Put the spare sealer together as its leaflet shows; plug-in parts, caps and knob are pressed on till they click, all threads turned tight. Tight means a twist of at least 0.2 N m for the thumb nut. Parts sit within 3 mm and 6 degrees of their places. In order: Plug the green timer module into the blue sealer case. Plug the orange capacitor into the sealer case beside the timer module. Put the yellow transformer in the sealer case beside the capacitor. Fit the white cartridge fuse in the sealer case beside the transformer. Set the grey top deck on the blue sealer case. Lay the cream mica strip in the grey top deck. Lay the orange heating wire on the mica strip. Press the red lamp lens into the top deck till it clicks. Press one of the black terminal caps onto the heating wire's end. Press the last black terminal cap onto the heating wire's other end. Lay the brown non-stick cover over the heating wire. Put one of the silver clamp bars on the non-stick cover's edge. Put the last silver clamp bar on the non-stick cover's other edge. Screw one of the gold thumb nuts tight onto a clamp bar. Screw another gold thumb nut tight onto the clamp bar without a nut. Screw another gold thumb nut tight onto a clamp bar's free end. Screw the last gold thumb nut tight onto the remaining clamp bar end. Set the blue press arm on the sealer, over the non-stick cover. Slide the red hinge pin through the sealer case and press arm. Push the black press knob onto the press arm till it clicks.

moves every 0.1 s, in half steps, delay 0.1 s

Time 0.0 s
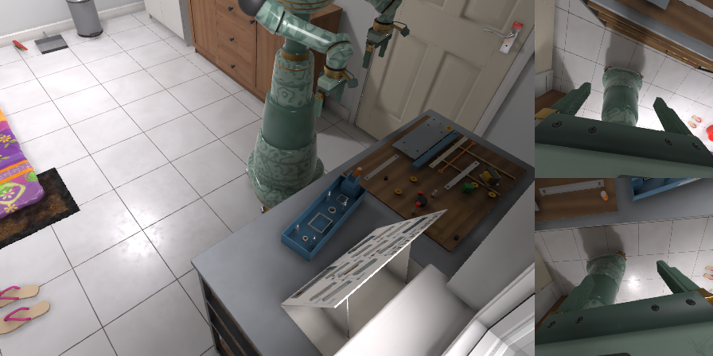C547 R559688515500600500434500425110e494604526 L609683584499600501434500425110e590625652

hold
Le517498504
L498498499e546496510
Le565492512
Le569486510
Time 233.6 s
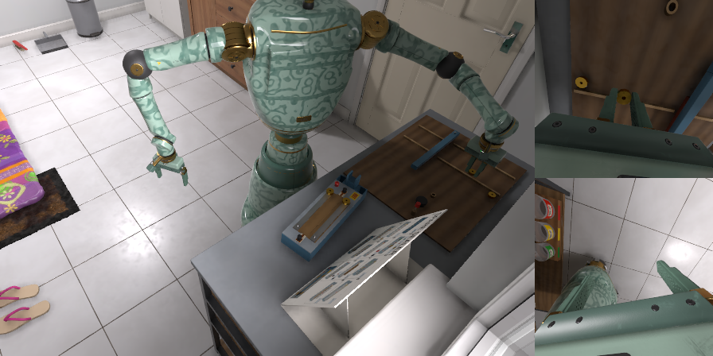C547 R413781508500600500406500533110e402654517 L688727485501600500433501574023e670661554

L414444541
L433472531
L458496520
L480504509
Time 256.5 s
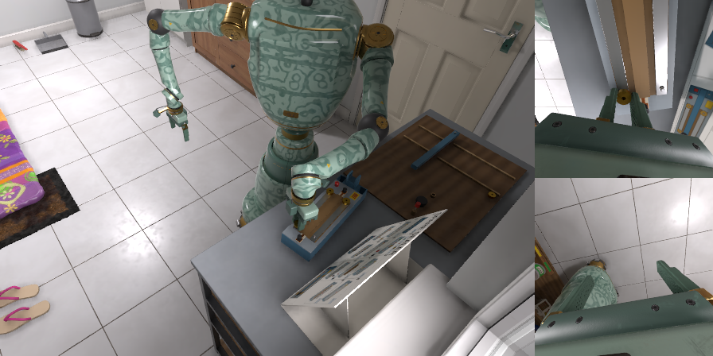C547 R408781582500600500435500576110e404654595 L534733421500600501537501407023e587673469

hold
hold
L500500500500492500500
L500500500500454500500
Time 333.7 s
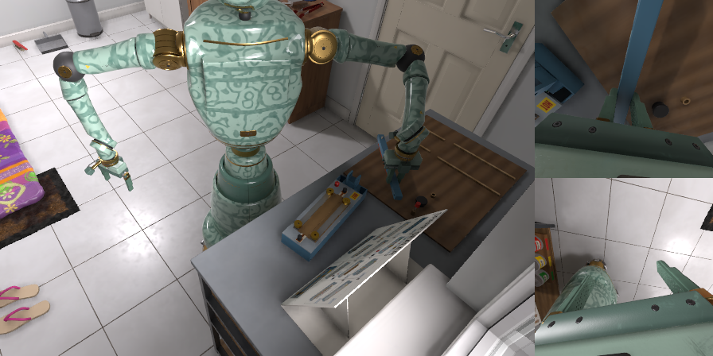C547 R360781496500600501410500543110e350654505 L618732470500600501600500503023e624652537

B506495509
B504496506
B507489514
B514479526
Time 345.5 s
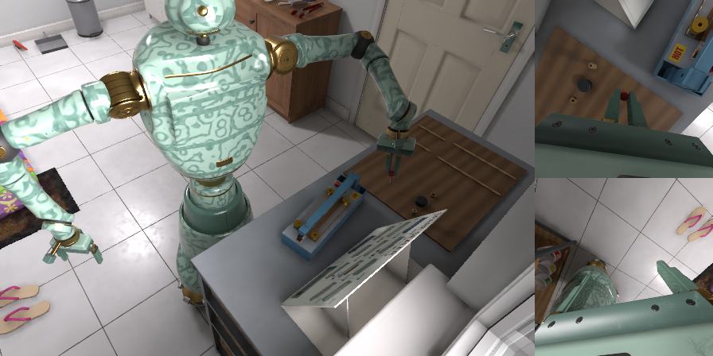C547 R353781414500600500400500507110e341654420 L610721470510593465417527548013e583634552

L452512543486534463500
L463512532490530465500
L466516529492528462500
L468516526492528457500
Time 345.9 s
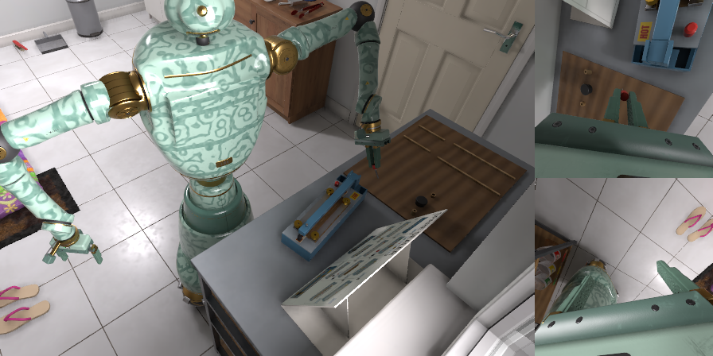C547 R353781414500600500400500507110e341654420 L600723479525585453441552562013e579627558

L469518521491530451500
L465520520495530447500
L459522518496530442500
L452520517495528437500
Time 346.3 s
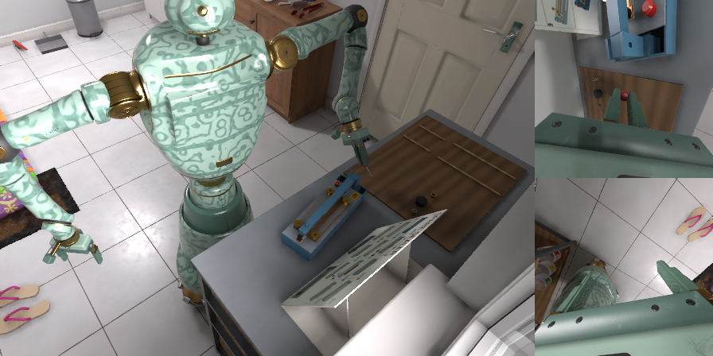C547 R353781414500600500400500507110e341654420 L592728484542570442479570569013e578635561

L445518514498526433500
L440516510501522433500
L435514506504518436500
L436508499504514441500
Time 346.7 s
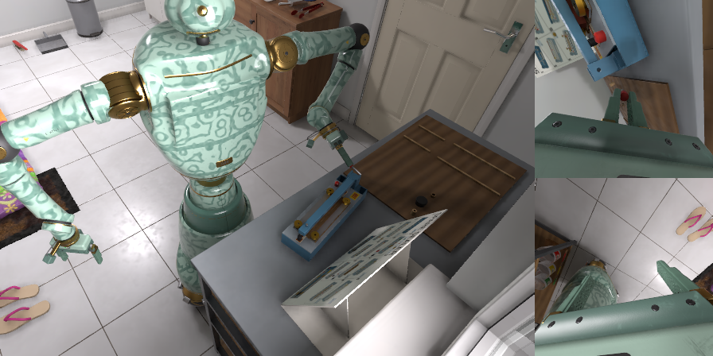C547 R353781414500600500400500507110e341654420 L580731487558545432527568568013e583653553

L438504490505510447500
L447498485505506460500
L463492482503502474500
L482484480501500486500
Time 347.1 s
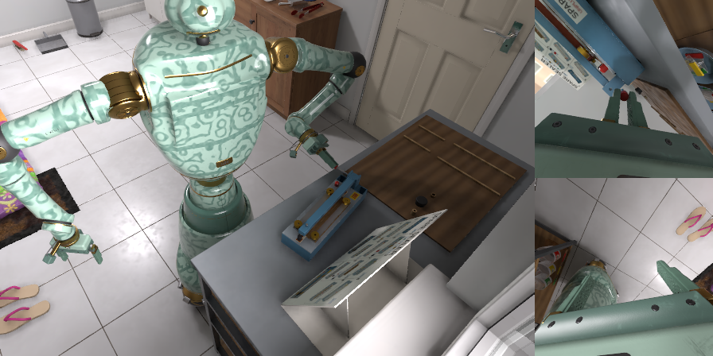C547 R353781414500600500400500507110e341654420 L568731484565526429552553567013e581670546

L497482482
L502488488
L504496495
hold
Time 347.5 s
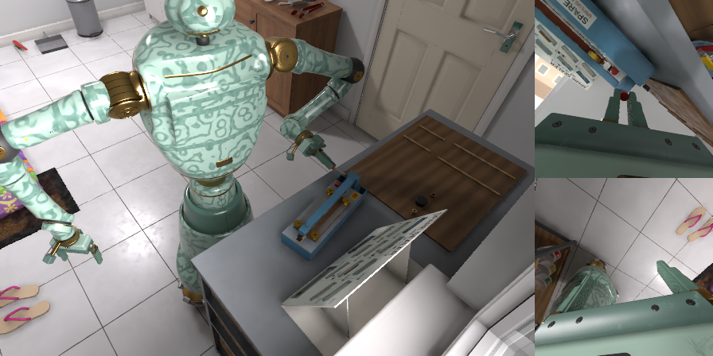C547 R353781414500600500400500507110e341654420 L567728481566524429554550567013e581670546

hold
hold
L507496498
L514494493
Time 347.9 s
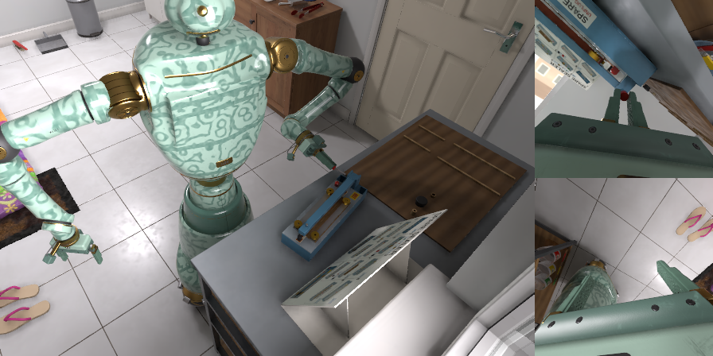C547 R353781414500600500400500507110e341654420 L568728481566524429555550567013e581669546

L514496493
L509498495
L505500494
L502502494
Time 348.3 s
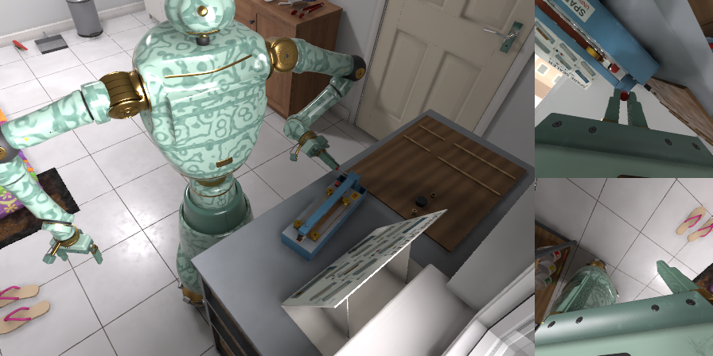C547 R353781414500600500400500507110e341654420 L570728479566524429554550567013e582668546

L504502495
L505500497
hold
hold
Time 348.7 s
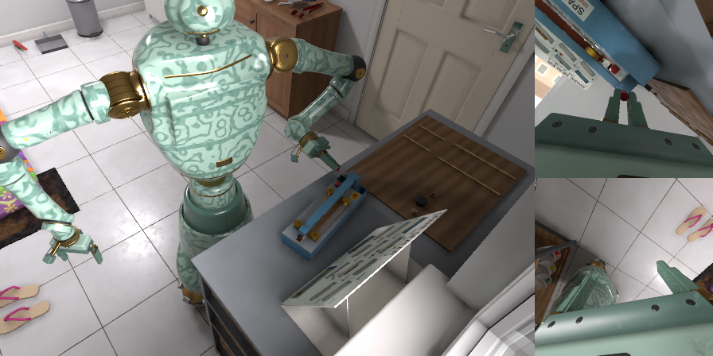C547 R353781414500600500400500507110e341654420 L571728478566524429554550567013e582668546

hold
L505498497
L511498493
L508500494
L503500497
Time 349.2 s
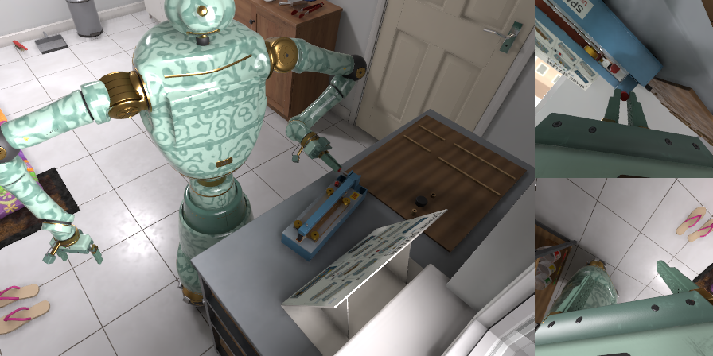C547 R353781414500600500400500507110e341654420 L572728478566524429554550567013e582667545

hold
hold
L507498495
L515498489
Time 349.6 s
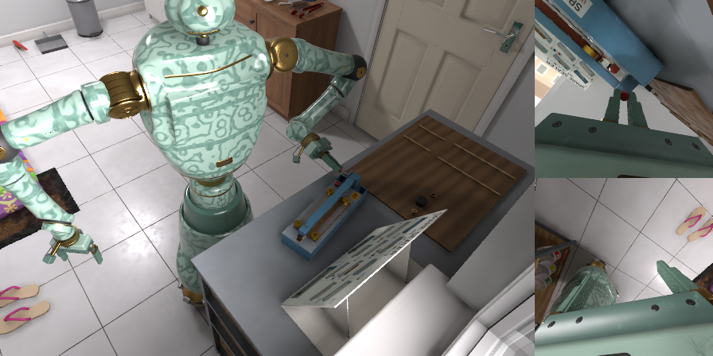C547 R353781414500600500400500507110e341654420 L573728477566524429554550567013e582667545

L517500486e506494489
L516500487
L515500489
L511500493
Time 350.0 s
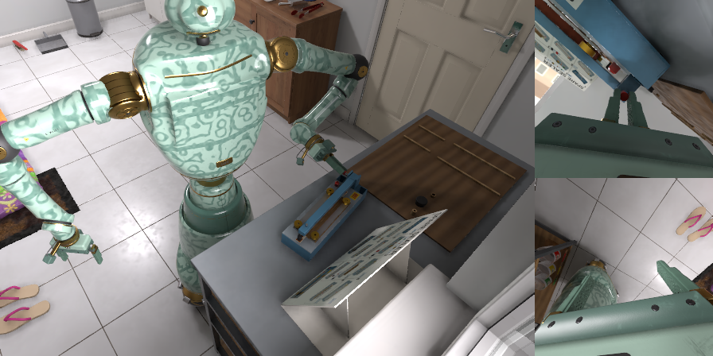C547 R353781414500600500400500507110e341654420 L576728474566524429554550567013e583666544

L504500495
L501500498
hold
hold
L505498497
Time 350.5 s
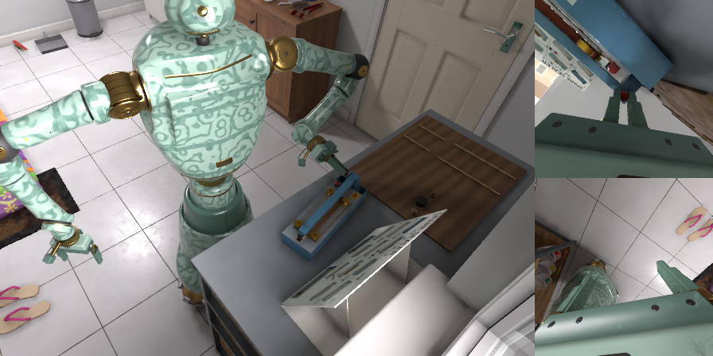C547 R353781414500600500400500507110e341654420 L577728473566524429554550567013e584666544

L509498492
L509500492
L505500497
L504500498
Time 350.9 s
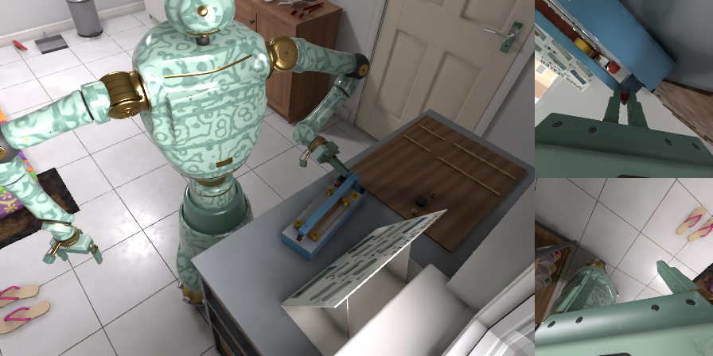C547 R353781414500600500400500507110e341654420 L578728472566524429554550567013e584665544

hold
hold
L504500498500500500510
hold
hold
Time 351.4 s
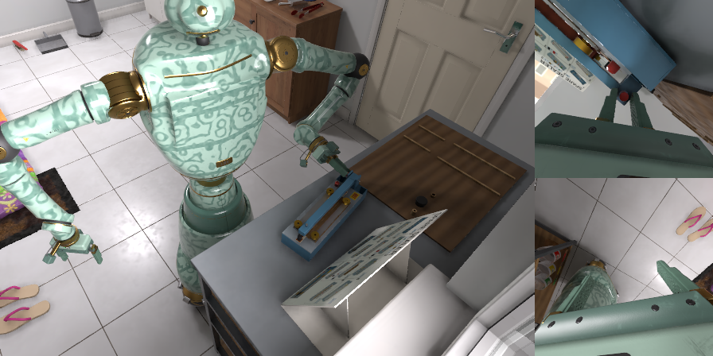C547 R353781414500600500400500507110e341654420 L579728472566524429554550567023e584665544

hold
L493498505
L484498513
L482492519
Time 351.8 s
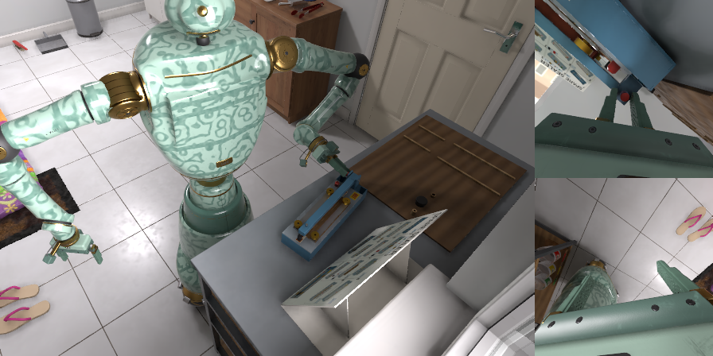C547 R353781414500600500400500507110e341654420 L577728473566524429554550567023e584665544

L493476521
L513468513498498506500
L530474504493496518500
L547482497492494532500
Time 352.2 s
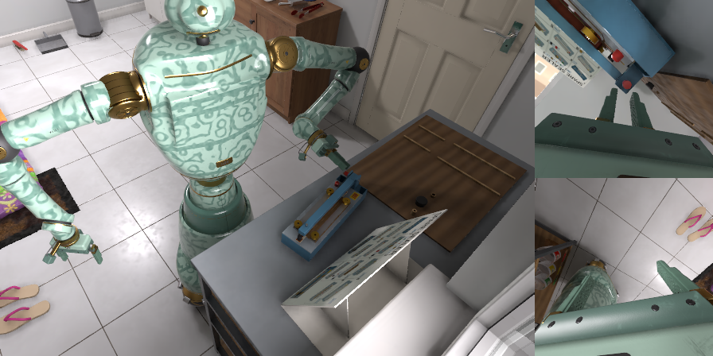C547 R353781414500600500400500507110e341654420 L579722476565527429550555567023e584658549

L558488493490490544500
L564494488488486552500
L564500485487482559500
L560502484489478561525
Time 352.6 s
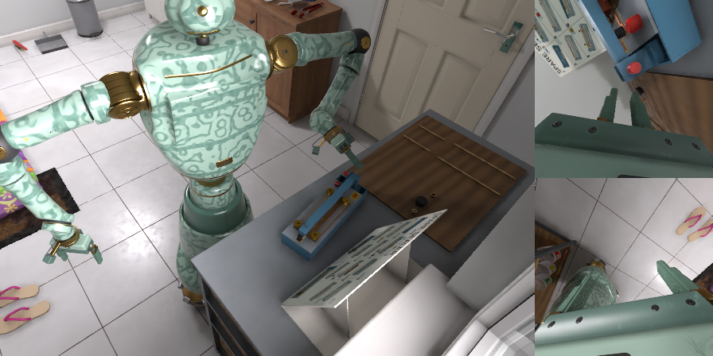C547 R353781414500600500400500507110e341654420 L592721474560544433519574565023e582645555

L555504483490476559500
L551504485491474558500
L548506485493472556500
L547506487494470555500
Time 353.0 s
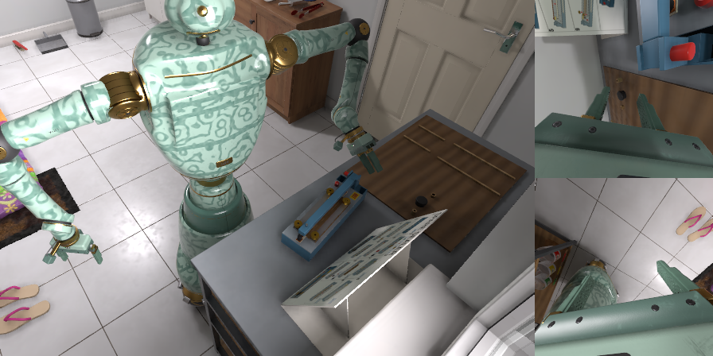C547 R353781414500600500400500507110e341654420 L604722470550563440473577558048e581640558

L547506487495466553500
L544506487498462553500
L544508487500460554500
L544508487499458551500
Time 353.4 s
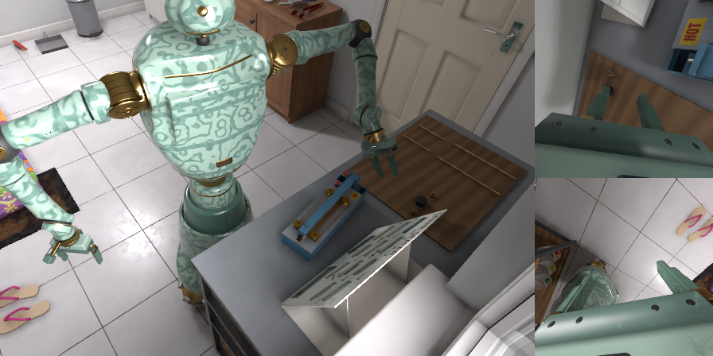C547 R353781414500600500400500507110e341654420 L614724467537578450431559542048e583642554

L546510488501458550500
L547512487505456548500
L548512485507454548500
L550516484509452546500
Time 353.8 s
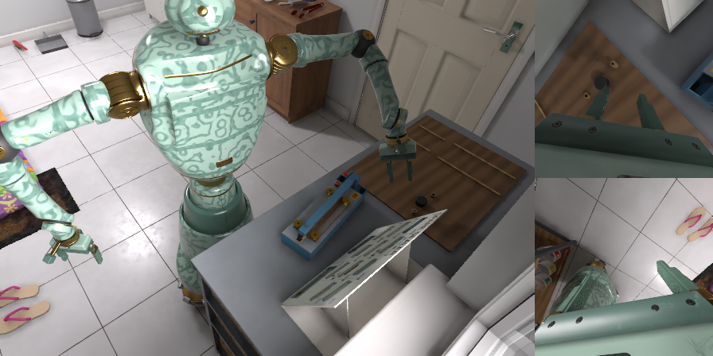C547 R353781414500600500400500507110e341654420 L625726464522590462405529515048e586649546

L554520482510452542500e520538426
L556524482510456535500
L559526481511462527500
L554528485509474518500
